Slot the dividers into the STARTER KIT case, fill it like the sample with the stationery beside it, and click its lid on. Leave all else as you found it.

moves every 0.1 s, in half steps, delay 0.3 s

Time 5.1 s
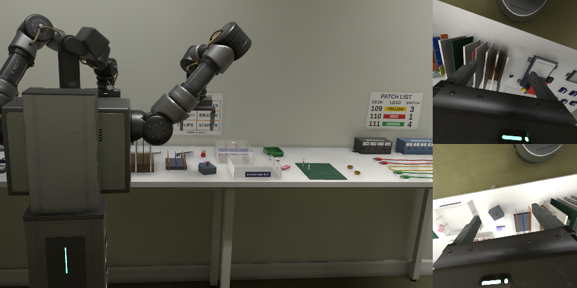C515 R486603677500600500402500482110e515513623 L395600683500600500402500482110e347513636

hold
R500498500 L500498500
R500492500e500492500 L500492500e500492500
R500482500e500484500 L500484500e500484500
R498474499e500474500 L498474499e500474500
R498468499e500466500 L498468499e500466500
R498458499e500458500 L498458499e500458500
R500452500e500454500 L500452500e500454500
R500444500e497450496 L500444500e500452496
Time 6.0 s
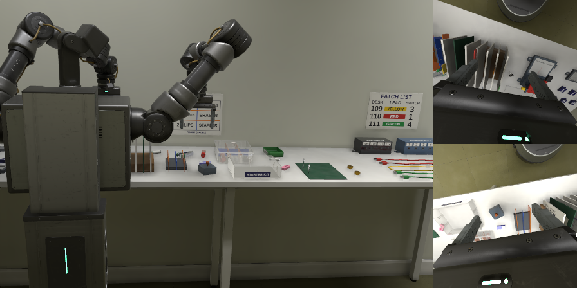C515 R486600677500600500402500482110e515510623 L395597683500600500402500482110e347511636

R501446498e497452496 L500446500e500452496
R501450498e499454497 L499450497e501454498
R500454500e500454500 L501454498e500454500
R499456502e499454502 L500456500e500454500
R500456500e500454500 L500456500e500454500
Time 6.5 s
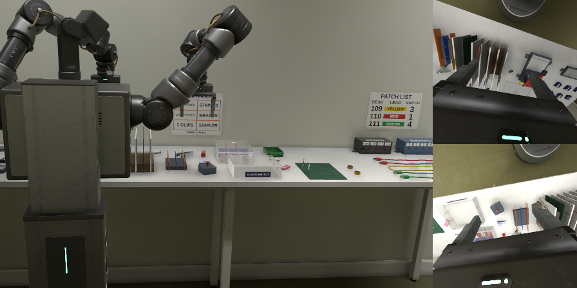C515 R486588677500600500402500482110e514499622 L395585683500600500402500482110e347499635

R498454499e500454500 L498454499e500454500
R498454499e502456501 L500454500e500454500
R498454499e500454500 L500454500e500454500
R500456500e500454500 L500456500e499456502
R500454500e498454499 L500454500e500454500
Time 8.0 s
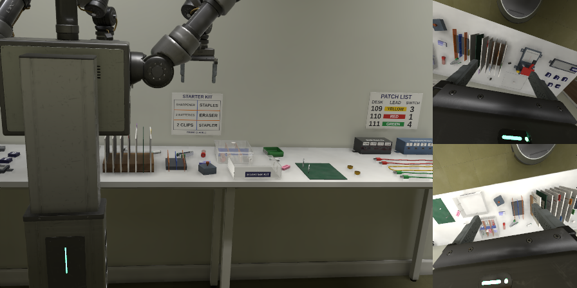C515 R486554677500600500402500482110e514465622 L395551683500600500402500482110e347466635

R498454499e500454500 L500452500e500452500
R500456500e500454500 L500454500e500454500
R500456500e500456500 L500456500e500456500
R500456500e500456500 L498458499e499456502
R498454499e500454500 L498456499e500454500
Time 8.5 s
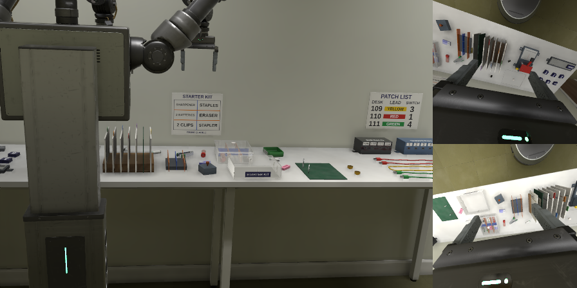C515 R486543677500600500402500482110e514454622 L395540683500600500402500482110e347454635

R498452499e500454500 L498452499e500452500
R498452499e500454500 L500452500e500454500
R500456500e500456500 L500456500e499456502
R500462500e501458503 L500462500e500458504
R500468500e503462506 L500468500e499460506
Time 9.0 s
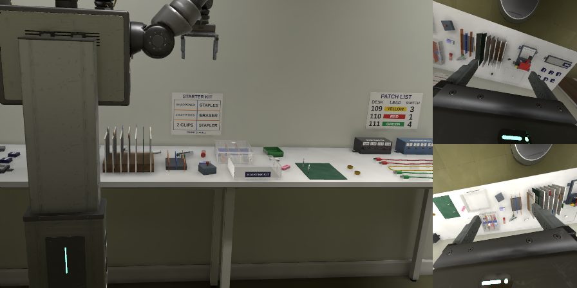C515 R486532677500600500402500482110e514443622 L395529683500600500402500482110e347443635

R500478500e504472505 L500476500e500470504
R500486500e502484501 L500486500e499482502
hold
hold
hold
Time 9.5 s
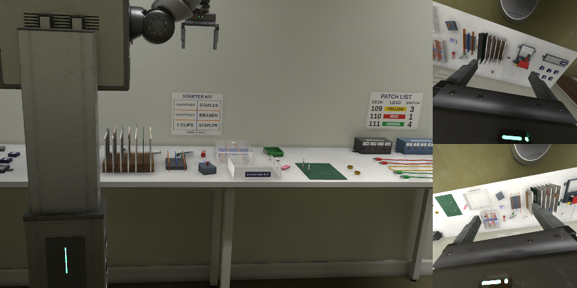C515 R486523677500600500402500482110e515433623 L395520683500600500402500482110e347433636

hold
R502498501502502501500
R511500501503506504500
R523502503503510506500
R536506506506514510500
R546510507508520511500
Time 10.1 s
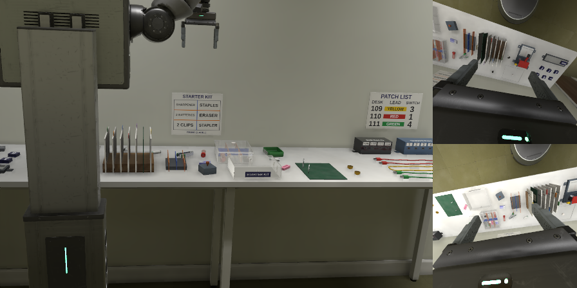C515 R486522677500600500402500482110e515432623 L395519683500600500402500482110e347433636

R555518507510524515500e554544463
R560526507508526518500e558554461
R561538508509528521500
R561552508508530523500
R557568508505530523500
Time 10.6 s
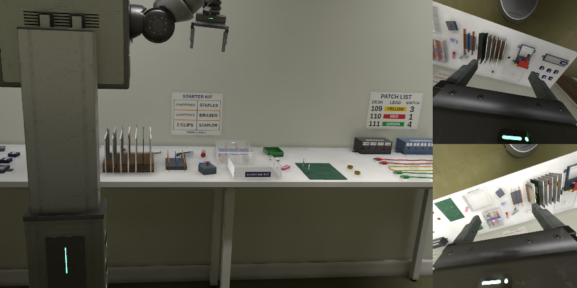C515 R495525678492599506400492496110e525440617 L395519683500600500402500482110e347433636

R546586507502528526500e562612482
R530602512499526527500e557628495
R509614516495522527500e548638512
R486622522491516525500e536642531
R462628527490510522500e519640549
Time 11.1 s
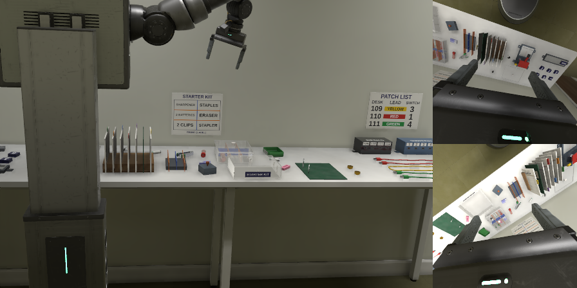C515 R509539680474595516406471519110e541462609 L395519683500600500402500482110e347433636

R439628533489504519500e503632565
R421624537488496514500e487624582
R406614540487490507500e473608599
R396602541487484502500e457590609
R391584545491478495500e444566615
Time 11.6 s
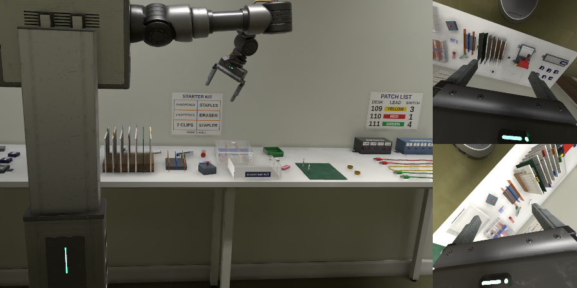C515 R505569686456589513417454533110e549496617 L395519683500600500402500482110e347433636

R395570543492476489500e434548617
R404554543495474484500e426526615
R419540545500472479500e421508612
R431528547502472476500e418488605
R446514548506474472500e419474595
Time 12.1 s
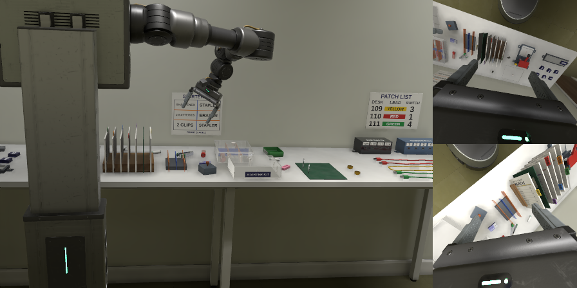C515 R480593696454589498414456525110e538517644 L395519684500600500402500482110e347433636

R462502550509476471500e420468584
R471494550509478471500e423460570
R481488547510482473500e431458560
R491482545512484474500e440456547
R497480539511486476500e450460534
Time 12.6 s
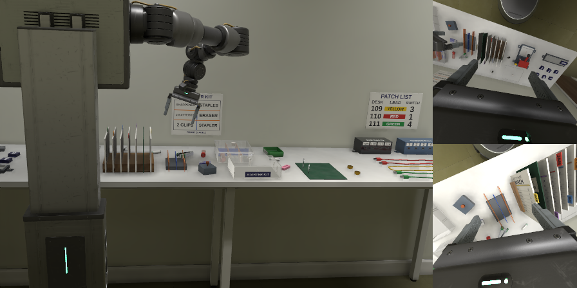C515 R464599708475597492403475503110e518514669 L395519684500600500402500482110e347433636

R501482532508490481500e459470530
R501486523505494487500e471482520
R500488516505496491500e482484513
hold
hold
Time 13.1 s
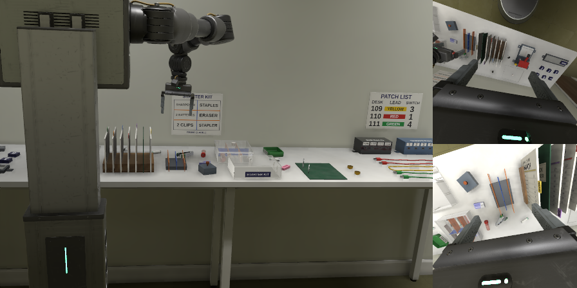C515 R462596719496600498401496489110e504505680 L395519683500600500402500482110e347433636

hold
hold
R500510500500500500493
R500524500500500500472
R498548499
R498570499500500500460
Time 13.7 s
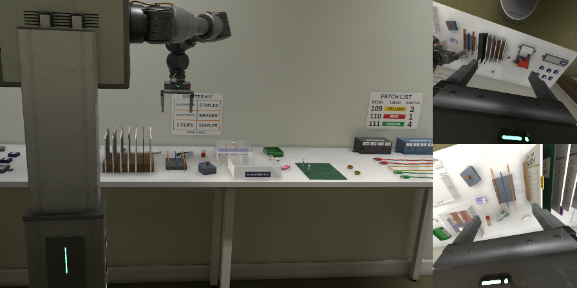C515 R462595721500600500401500487110e501503681 L395519683500600500402500482110e347433636

R500596500500500500466
R502610501500500500460
R501606498502500501473
R501588498502500501480e478550502
R501562498
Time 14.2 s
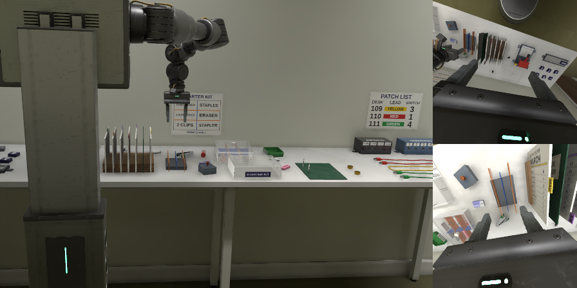C515 R462608721500600500401500487056e499511682 L395519683500600500402500482110e347433636

R498538499
R498518499
hold
hold
hold
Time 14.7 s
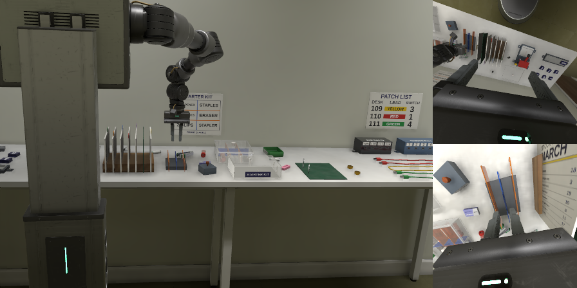C515 R462628721500600500401500487021e494523682 L395519683500600500402500482110e347433636

hold
R500512500
R500528500
R500550500
R502562501
R503566499
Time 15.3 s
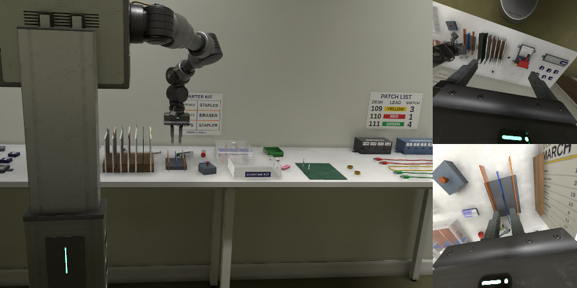C515 R462630721500600500401500487021e493524682 L395519683500600500402500482110e347433636

R501562498
R498550499
R498538499
R500520500
R500508500
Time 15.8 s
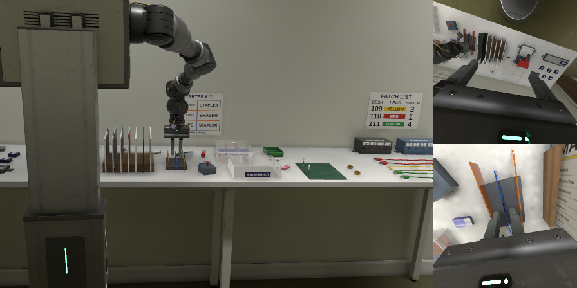C515 R462645721500600500401500487021e488533682 L395519684500600500402500482110e347433636

hold
R500500500500500500478
hold
hold
hold
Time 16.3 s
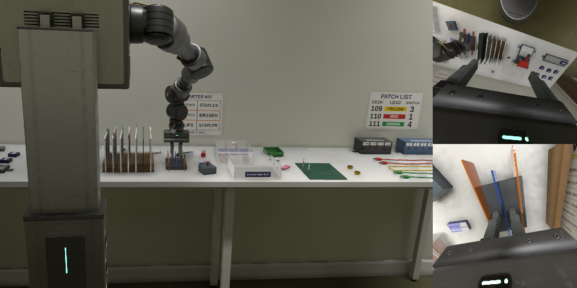C515 R462648721500600500401500487021e485537681 L395519683500600500402500482110e347433636

hold
hold
R500488500
R500474500
R500452496e526460507
R501434485
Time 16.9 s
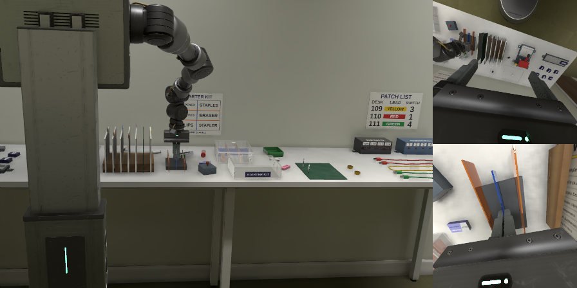C515 R462648721500600500401500487001e485538681 L395519683500600500402500482110e347433636

R506420460500494500500
R512418436500490500500
R514428428500490500500
R513442434498490499500
R508460452
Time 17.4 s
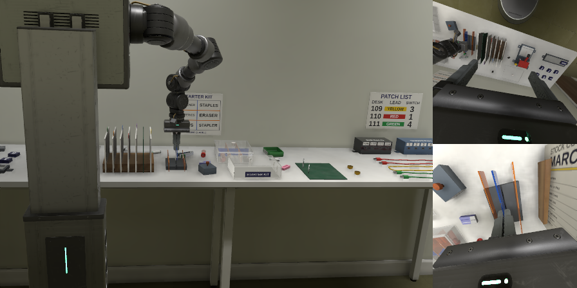C515 R463634716500600500401500484001e493528681 L394519684500600500402500482110e347433636

R503476470498496499500
R500490487
R500496496500498500500
hold
hold
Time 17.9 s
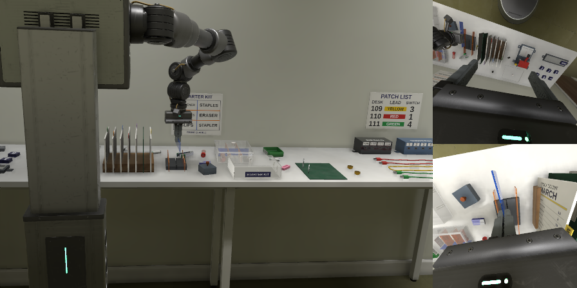C515 R465623704500600500402500479001e507520676 L395519683500600500402500482110e347433636

hold
Le497504505
Le489512517
Le486520526
Le486526531
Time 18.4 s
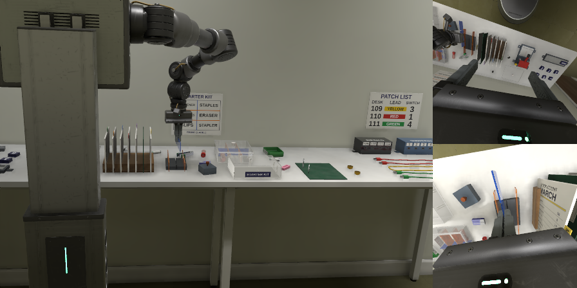C515 R465623703500600500402500478001e507519676 L395519683500600500402500482110e347433636

Le486528531
Le489528528
hold
hold
hold
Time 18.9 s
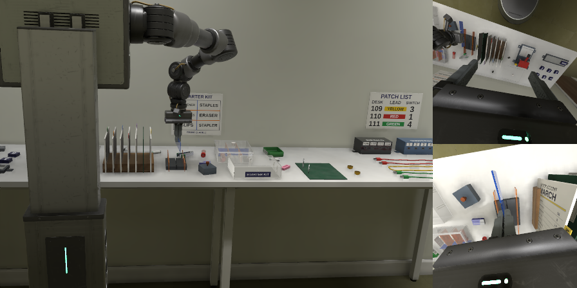C515 R465623704500600500402500478001e507519676 L395519683500600500402500482110e344438642

hold
B500500498
B500500492
B500500483
B500500473
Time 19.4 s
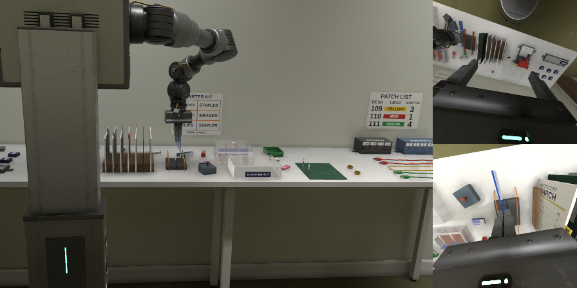C515 R465623703500600500402500478001e507519676 L395519683500600500402500482110e343440644

R504500497 B500500465
L505498498 B500500457
B500500449
R501500498 B500500442
L501500498 B500500436
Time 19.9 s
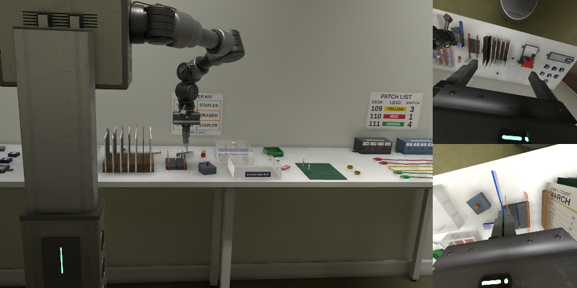C515 R476623697500600500401500486001e514519668 L404519683500600500401500490110e349440647

R501500498 B500500431
B500500426
R501500498500502500500 B500500421
B500500417
B500500416
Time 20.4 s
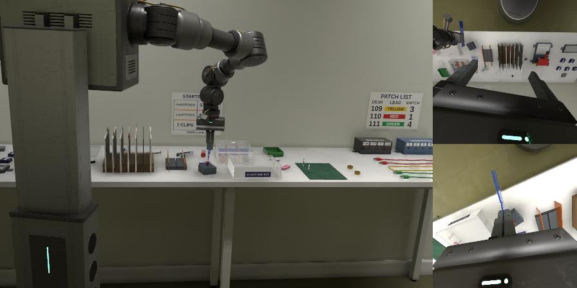C515 R503623676500600500400500509001e533519640 L429519678500600500401500512110e366440655

B500500414
B500500413
B500500412
B500500413
B500500416
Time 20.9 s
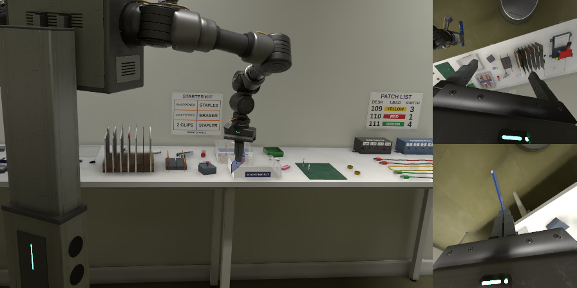C515 R530623639500600500408500538001e548519597 L460519663500600500409500541110e393440660

B500500419
B500500423
B500500426
B500500432
B500500439
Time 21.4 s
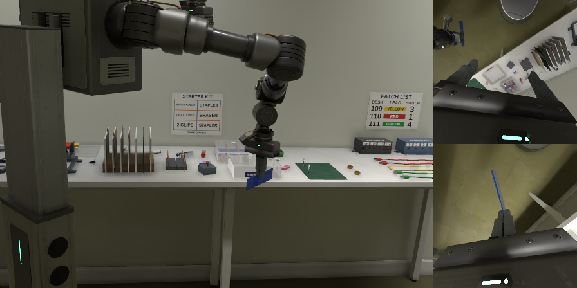C515 R545623596500600500423500564001e549519550 L486519639500600500425500566110e420440656

B500500446
B500500453
B500500461
R498498504 L498500504 B500500468
L498500504 B500500477
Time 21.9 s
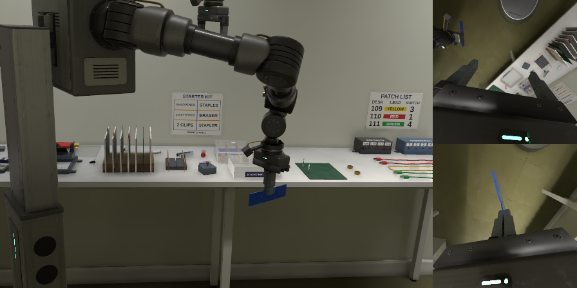C515 R547623562500600500440500580001e540519514 L499519617500600500442500581110e440440648

R500498504500498500500 L498500504 B500500486
L498500504 B501500495
R500500504 B507500499
Re502496505 B518500500
B530500500
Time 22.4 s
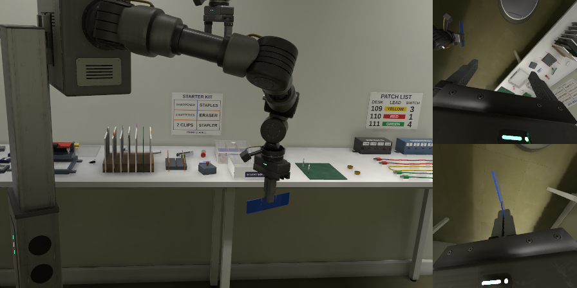C515 R545623548500600500447500585001e534519499 L503519608500600500450500586110e448440643

B541500500
B551500500
B559500500
B565500500
B567500500
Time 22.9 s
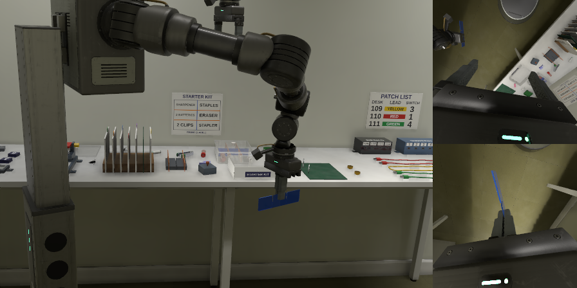C515 R557623555501600500447500585001e543519505 L514519614500600500450500586110e458439648

B567500500
B565500500
B560500500
B553500500
B545500500
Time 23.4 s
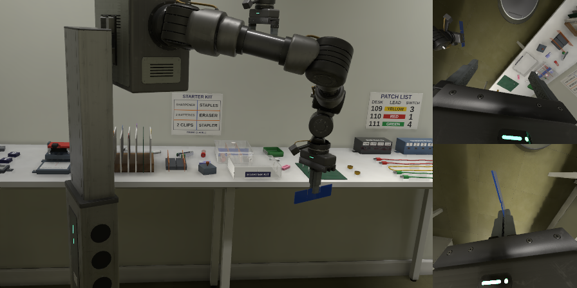C515 R586623572500600500447500584001e571519522 L543519632500600500450500586110e486439665

B534500500
B521500500
hold
B502500505
B499500513
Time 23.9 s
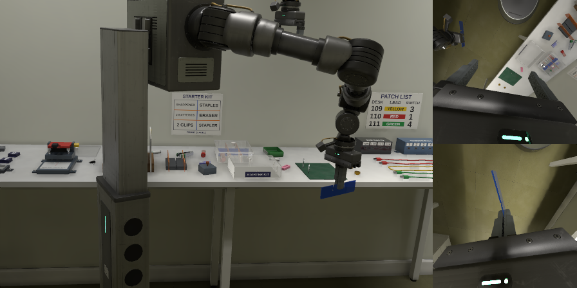C515 R607623584500600500447500584001e594519535 L565519644500600500450500586110e508439678

B500500524
R502500505 L502502508 B500500533
B500500542
R503500506 B500500550
B500500559
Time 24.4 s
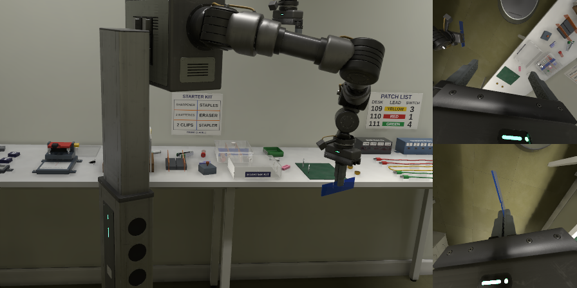C515 R607623590500600500443500582001e598519540 L562519648500600500446500584110e508439680

B500500565
R496498500 L494498499 B500500572
R498500504 B500500576
L500500504 B500500580
L500500504 B500500583
